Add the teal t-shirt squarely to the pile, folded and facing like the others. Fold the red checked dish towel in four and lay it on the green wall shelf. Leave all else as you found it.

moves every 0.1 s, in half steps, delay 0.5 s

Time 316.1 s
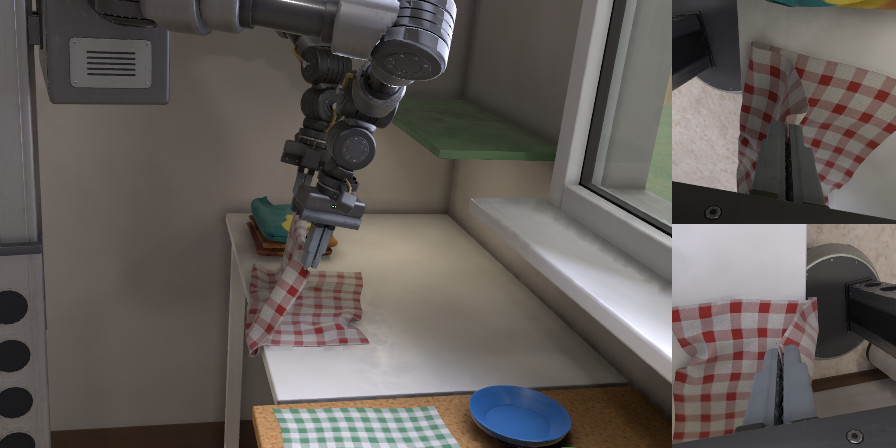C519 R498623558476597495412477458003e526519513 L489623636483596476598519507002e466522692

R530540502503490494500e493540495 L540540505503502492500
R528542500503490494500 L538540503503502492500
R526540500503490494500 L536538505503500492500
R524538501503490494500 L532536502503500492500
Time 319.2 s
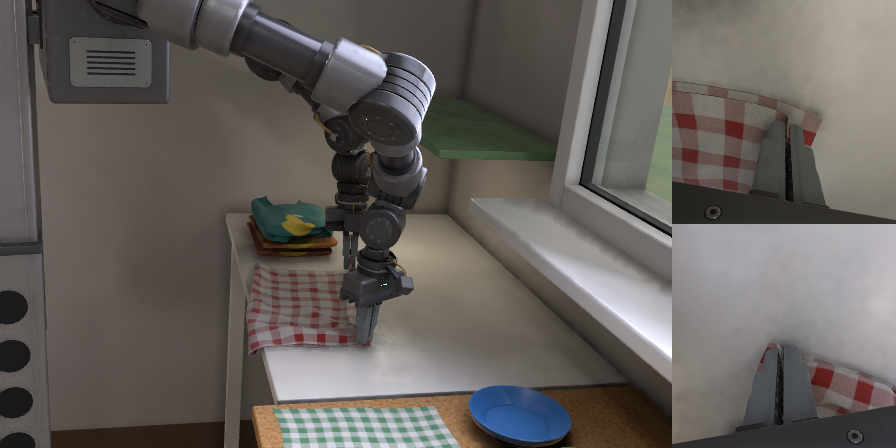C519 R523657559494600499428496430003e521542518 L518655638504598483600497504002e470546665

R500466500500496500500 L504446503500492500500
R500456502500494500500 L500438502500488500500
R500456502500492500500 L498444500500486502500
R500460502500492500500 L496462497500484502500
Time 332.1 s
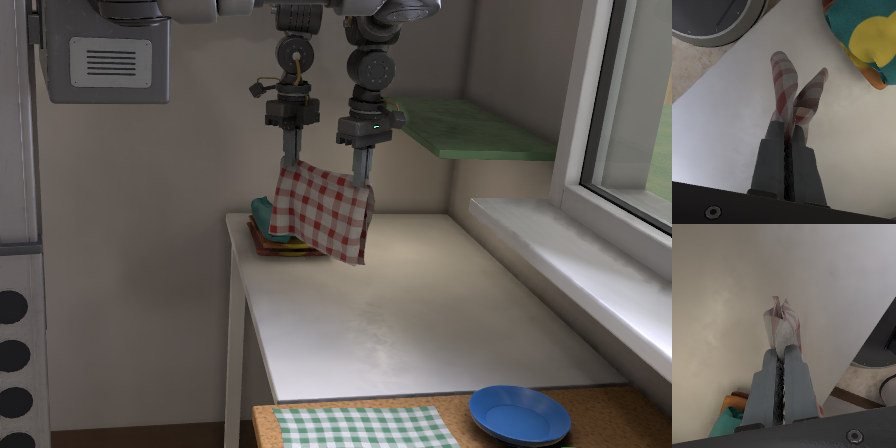C519 R518597603501600500434501425004e524503548 L485597632504600497566500575003e468505689

R490452515500526498500e486458512 L523452535504526499500
R490452517501524496500e482446514 L523452535504524499500
R490452517503522496500e482452512 L522452533504522499500
R492452515502520498500e485462510 L518450531503520496500
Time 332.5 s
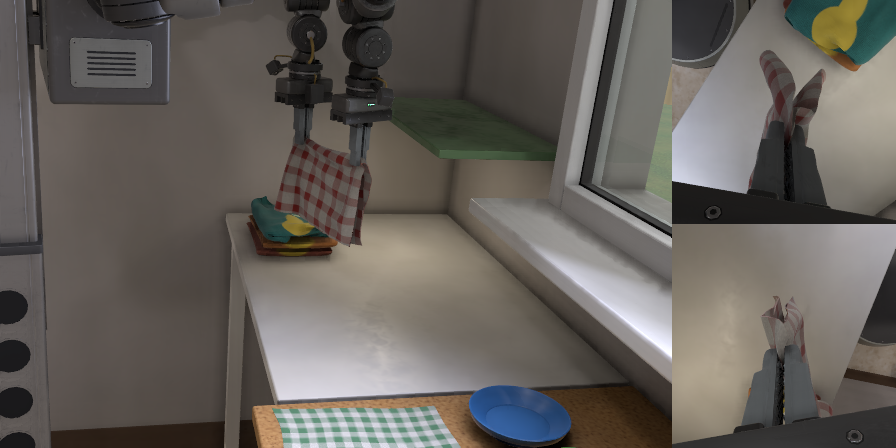C519 R515587605501600501420502440004e522494549 L489588640503600499580499560003e465493692

R496448518500518498500 L518448529503518496500
R497448520501516496500e478456515 L519450527503514496500
R499448522501514494500e472448516 L518450529503514496500
R499450522503512496500e474452515 L516450528503512494500
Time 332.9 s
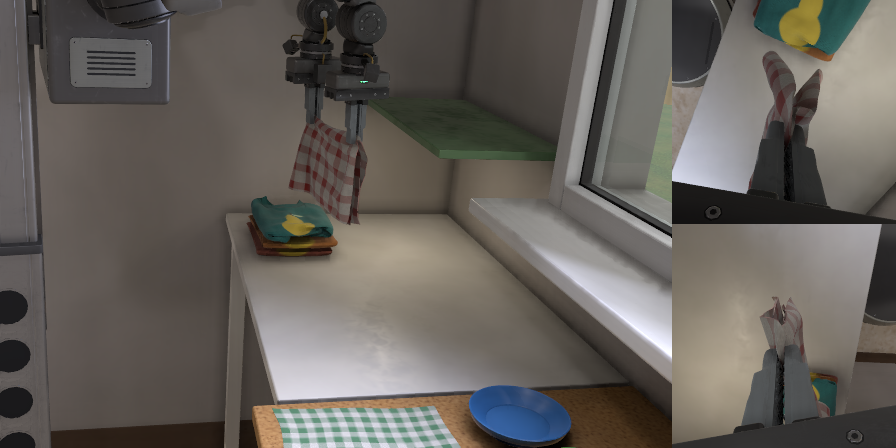C519 R513577608504600502410504457004e519483552 L494577648503600501590496543003e460482694

R499450522503510496500 L515450526503510494500
R502456518501510496500 L515454522503508494500
R501472510501506496500 L510472514501506496500
R501488504
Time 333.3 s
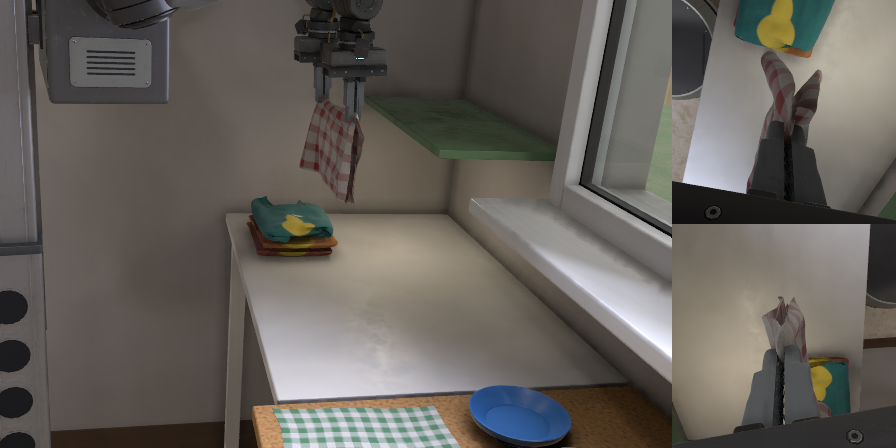C519 R512568612506600502406506467004e516477553 L498568653506600502594494533003e457477696

hold
L500500500
hold
hold
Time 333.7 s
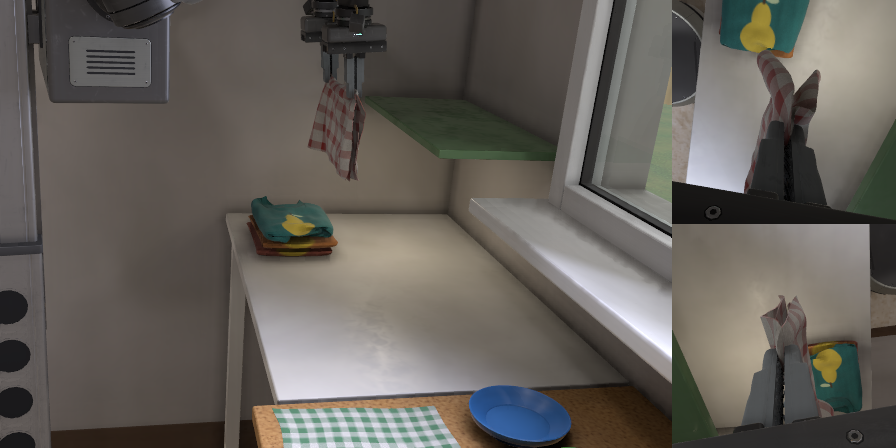C519 R512557616509600502404510475004e511468557 L501557659510599503596490525003e452470698

hold
hold
hold
hold
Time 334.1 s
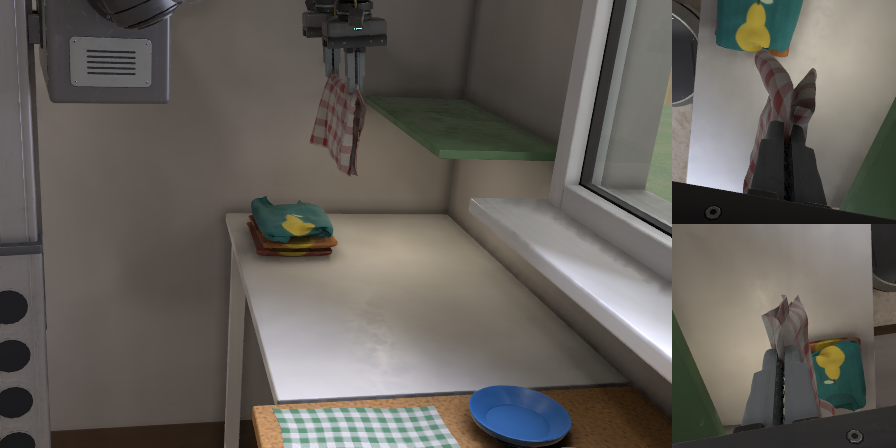C519 R512557617510599503404510475004e511468557 L502557659510599502596489525003e452470698

hold
hold
hold
hold
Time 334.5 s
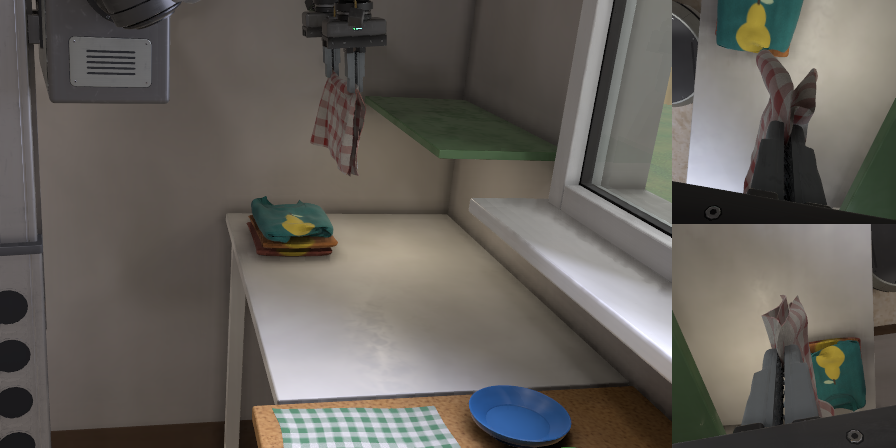C519 R512557617510599503404510475004e511468556 L501557659510599502596489525003e452470698

hold
hold
hold
hold
hold
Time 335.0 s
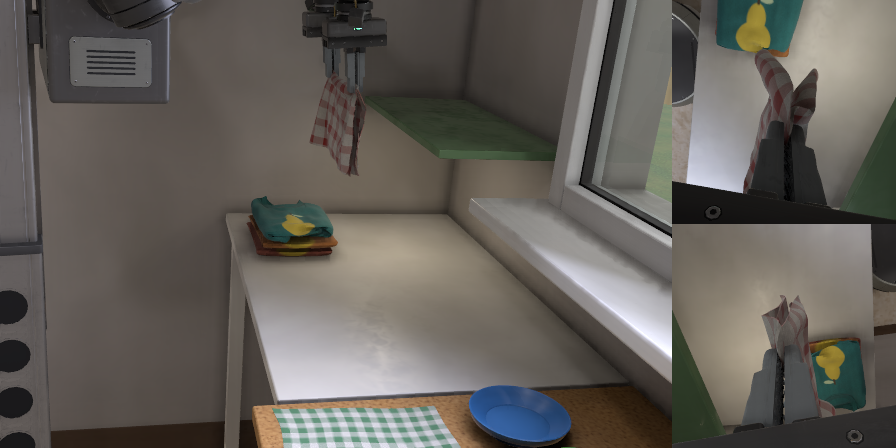C519 R512557617510599503404510475004e511468556 L501557659510599502596489525003e452470698

hold
B507500499
B520500497
B535500495
B546500493
B552500492
B551500491
B545500492
B533500494
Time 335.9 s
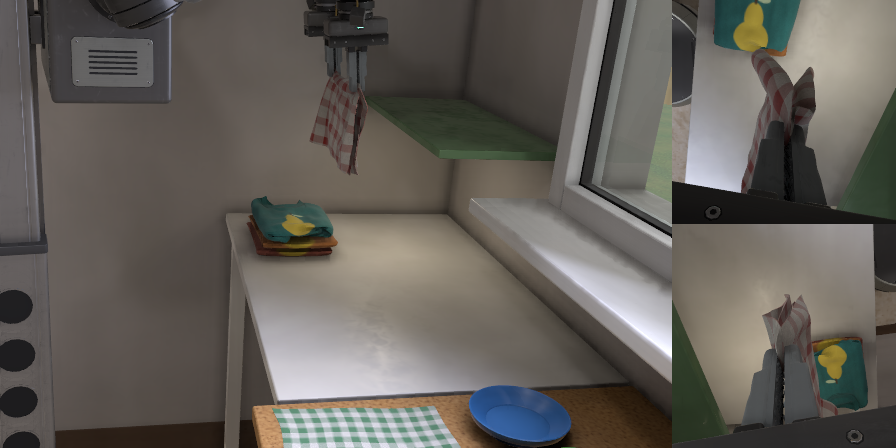C519 R514556617511599503404511476004e514468557 L503556660511599503596489524003e455470699

B517500497
hold
hold
hold
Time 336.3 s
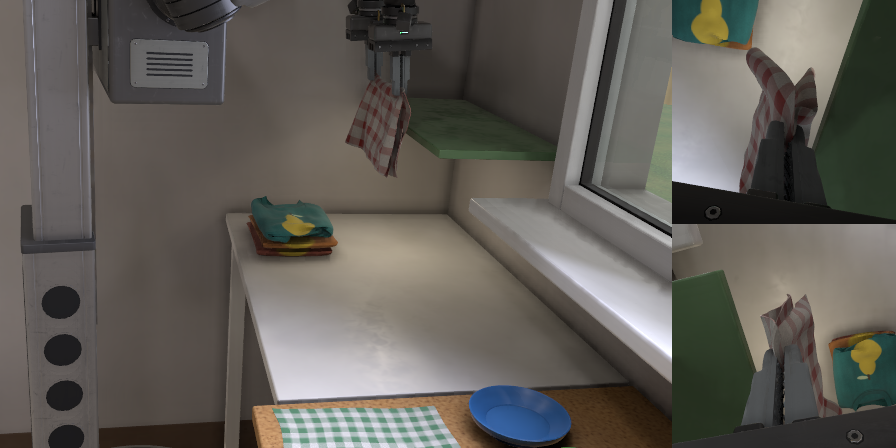C519 R537557623510600502403510478004e533468562 L527557666510599502597490522003e477470705

hold
hold
hold
hold
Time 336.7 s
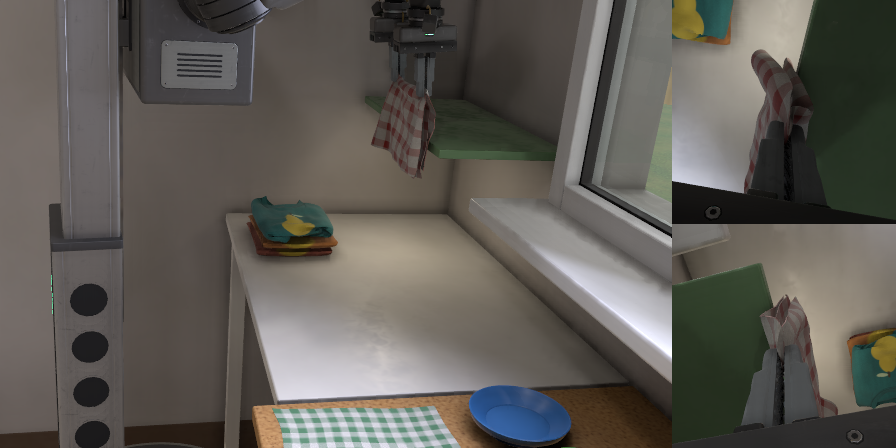C519 R545557624510599502403510479004e541468564 L535557667510599502597490521003e487470708

hold
hold
hold
hold
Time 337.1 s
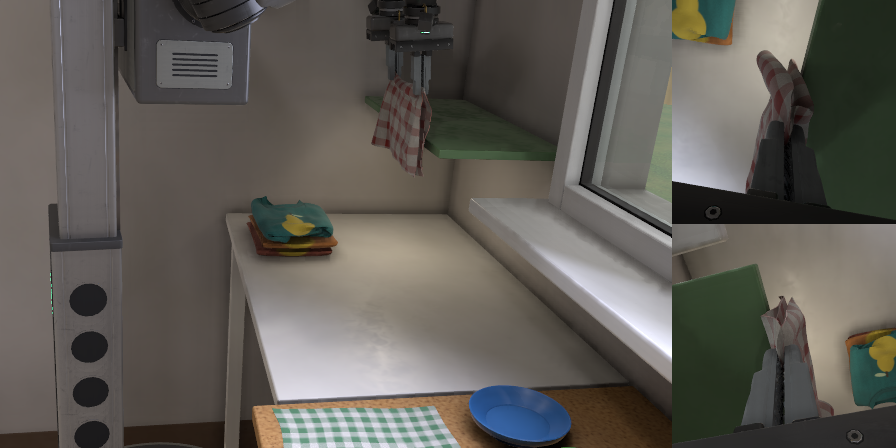C519 R544557624510599502403510479004e541468564 L535557667510599502597489521003e487470708

hold
hold
hold
hold
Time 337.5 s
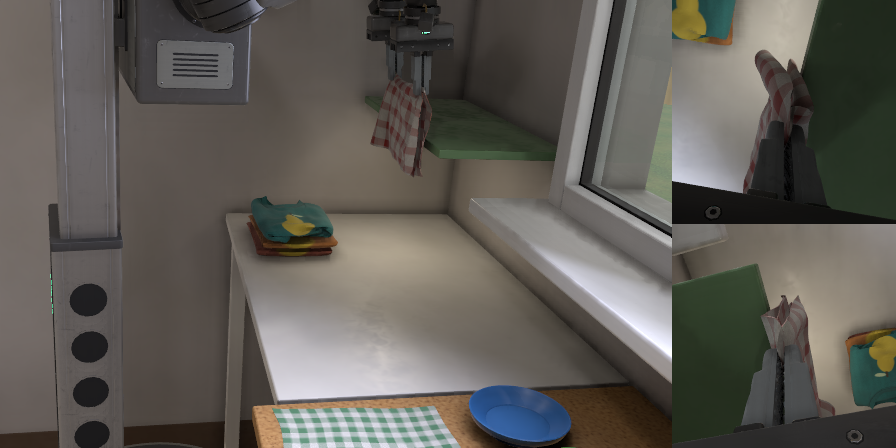C519 R544556624510599502403510479004e541468564 L535557667511599502597489521003e487470708

hold
hold
hold
hold
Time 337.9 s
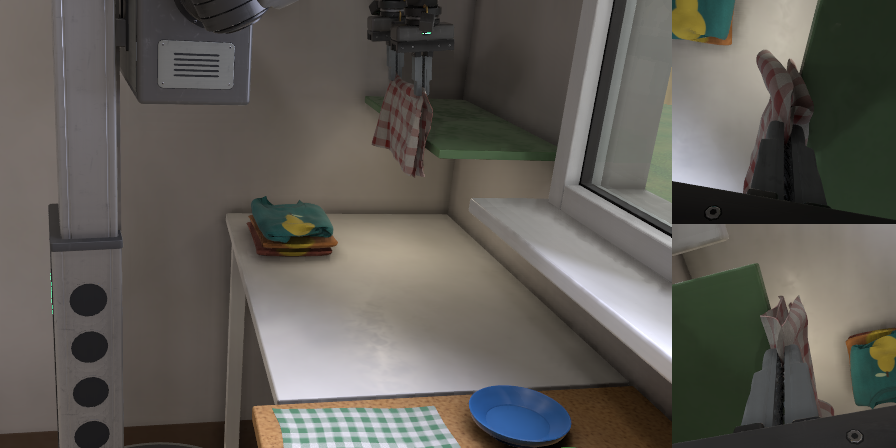C519 R544557624510599502403510479004e541468564 L535557667510599502597489521003e487470708

hold
hold
hold
hold
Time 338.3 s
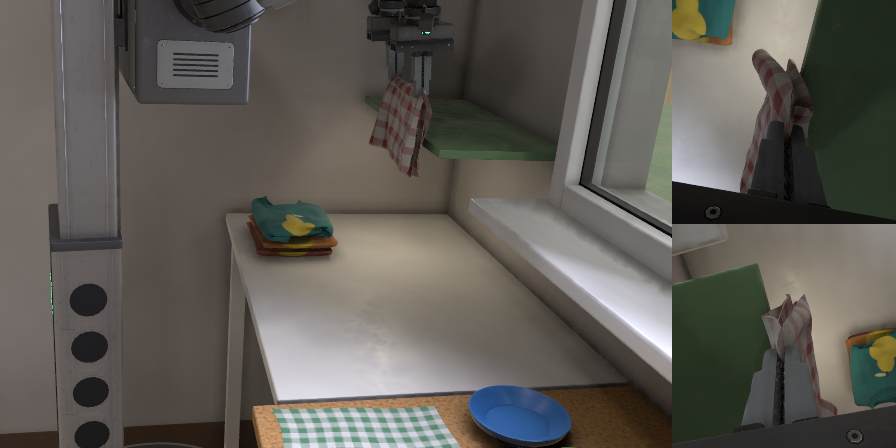C519 R544557624510599502403510479004e541468564 L535557667510599502597489521003e487470708

hold
hold
hold
hold
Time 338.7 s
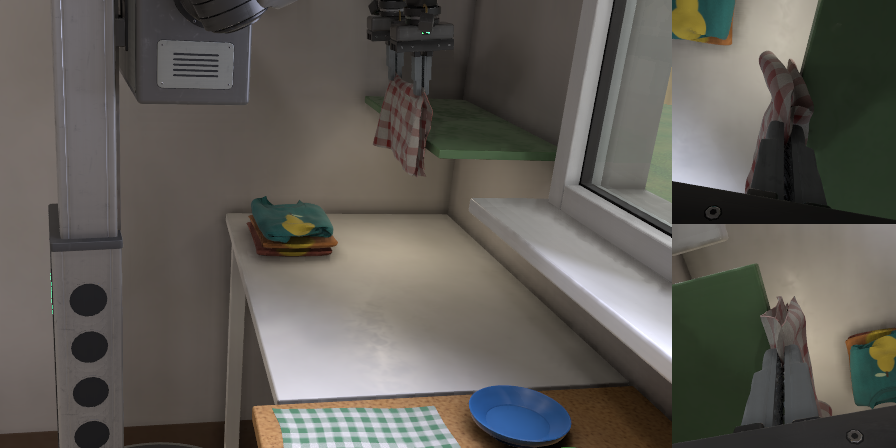C519 R544557624510599502403510479004e541468564 L535557667511599502597489521003e487470708

hold
hold
hold
hold
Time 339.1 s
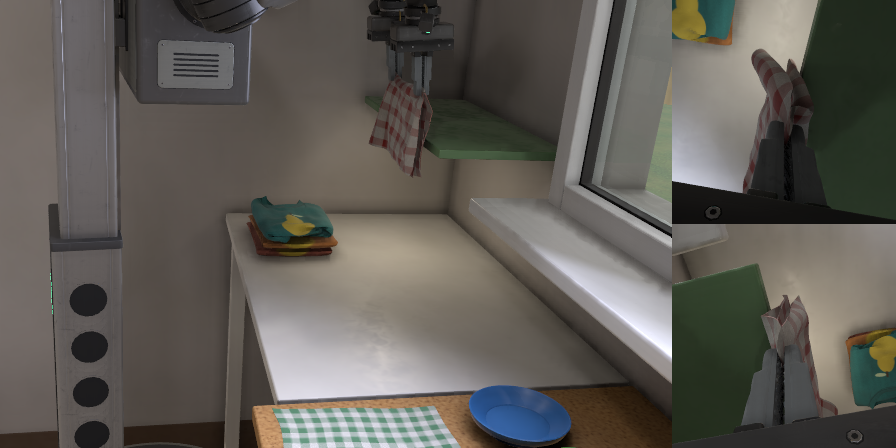C519 R544557624510599502403510479004e541468564 L535557667510599502597489521003e487470708

hold
hold
hold
hold
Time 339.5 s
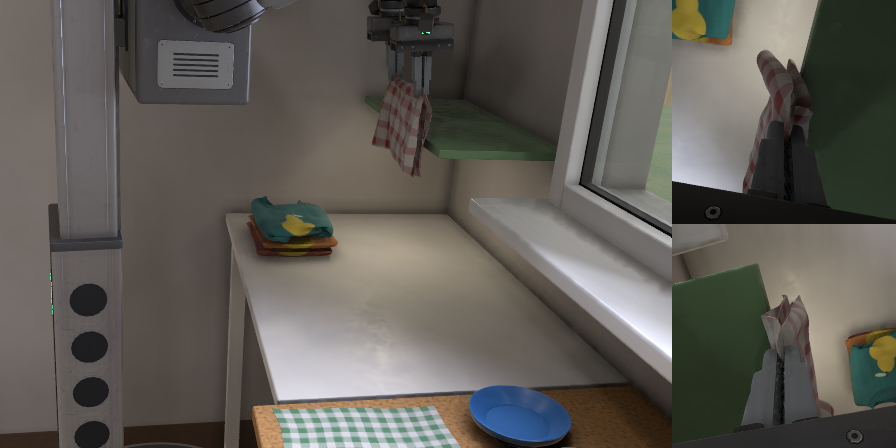C519 R544557624510599502403510479004e541468564 L535557667510599502597489521003e487470708

hold
hold
hold
hold
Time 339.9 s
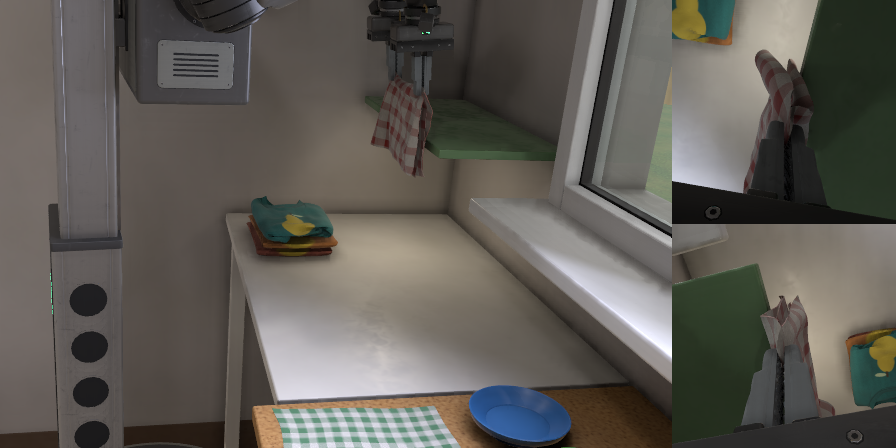C519 R544557624510599502403510479004e541468564 L535557667510599502597489521003e487470708

hold
hold
hold
hold
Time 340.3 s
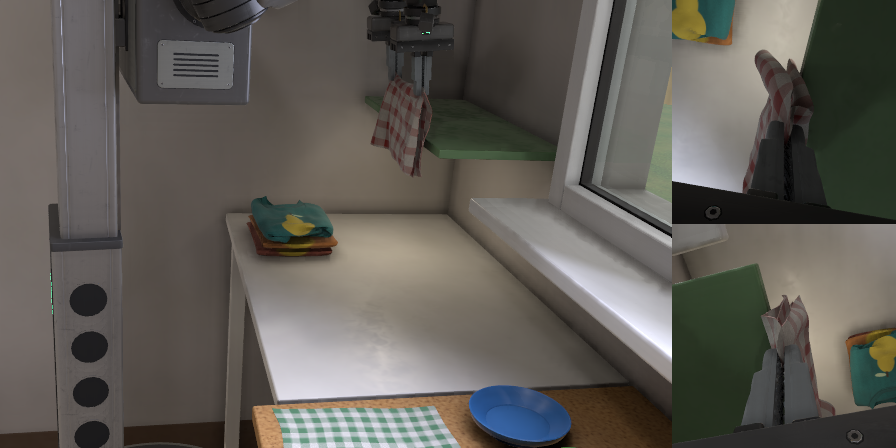C519 R544557624510599502403510479004e541468564 L535557667510599502597489521003e487470708

hold
R510508501500500498500 L510508501
R522516505 L520516505502500498500
R531522506501500496500 L529522506503500496500
R533522507501502496500 L533522507501500494500
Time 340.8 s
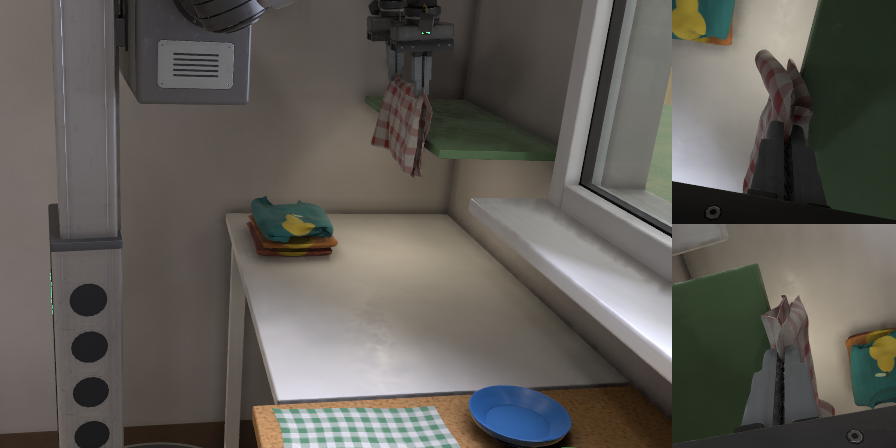C519 R544557624510599502403510479004e541468564 L535557667510599502597489521003e487470708

R535524507501502494500 L535522509
R535522509501500494500 L535522509501502496500
R537520509501500494500 L539520509503500494500
R541518508 L541518510503500494500
R545516508503500496500 L543518510501500494500
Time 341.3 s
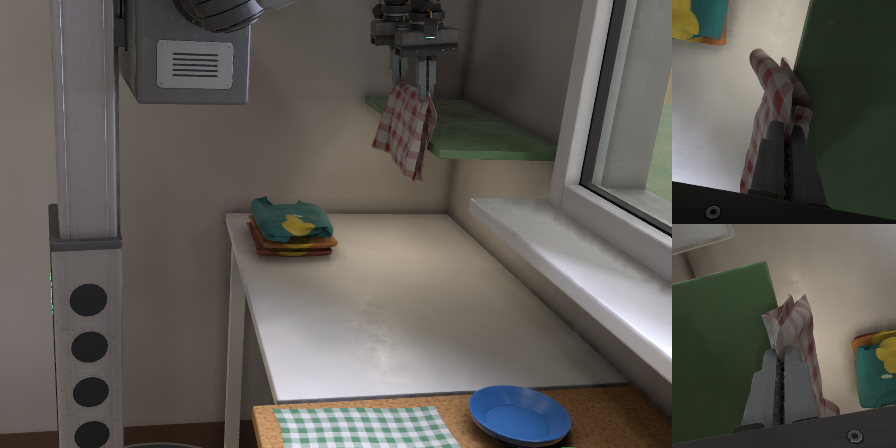C519 R548559625511599502403512479004e542470565 L538559668511599503597488521003e488472707

R547516510503500494500 L545518510
R547516510 L547516510501500496500
R547514510501500496500 L549514511503500496500
R549514511501500496500 L549514511503500494500
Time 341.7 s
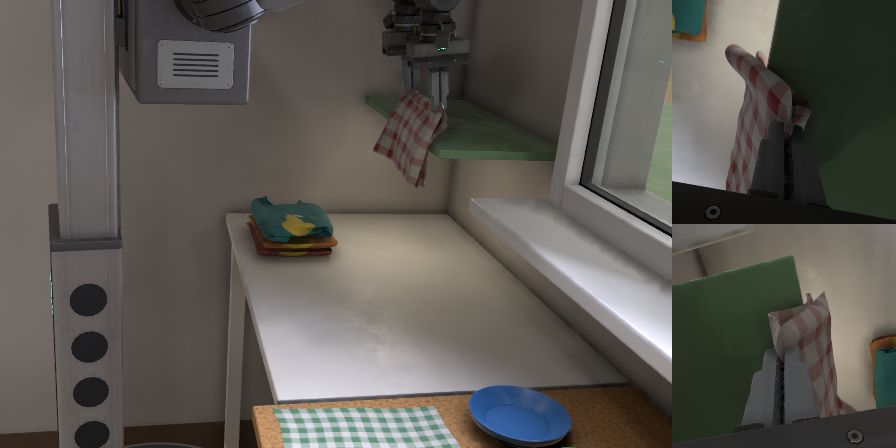C519 R556564627515599503403515479004e543475567 L547564670515599504597485521003e492477704

R549514511501500494500e498514518 L549514511
R549514511e496512518 L549514511501500496500
R549512511501502496500 L549512511501500496500
R547512510503502496500 L547512510501500494500
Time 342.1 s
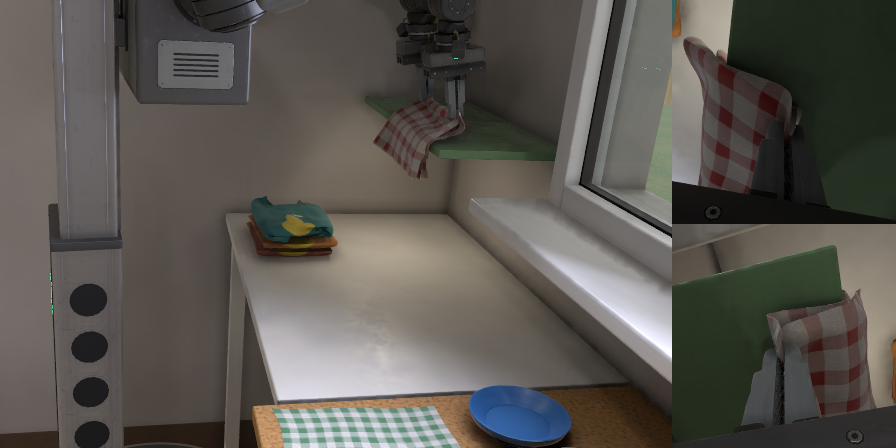C519 R564567629517598504404517479004e544478569 L555567671517599503596483521003e495480702

R545512510 L547512510
R545510508501500496500 L545510510503500496500
R543510510501500496500 L543510510503500496500
R541510508501500496500 L541510510
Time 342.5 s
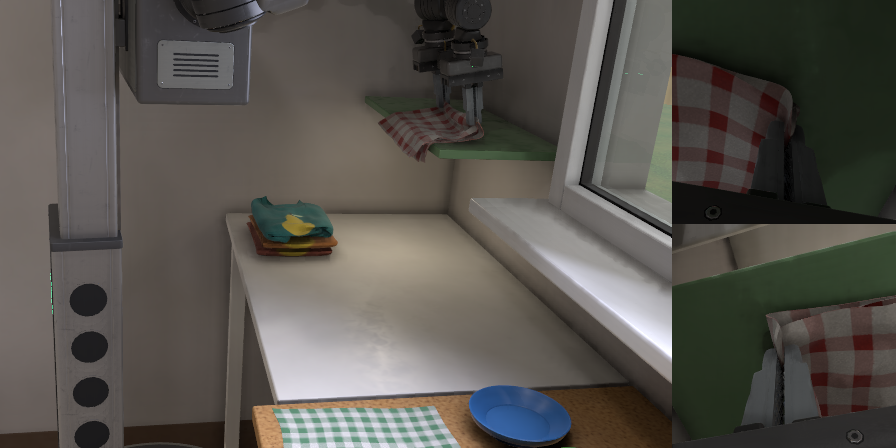C519 R575570631520598504404520479004e543482573 L566570674519598504596480521003e500485696

R539508507501500496500 L539508509
R537506509 L537510507500500498500
R533508509 L533508507
R522506505500500498500 L521506507
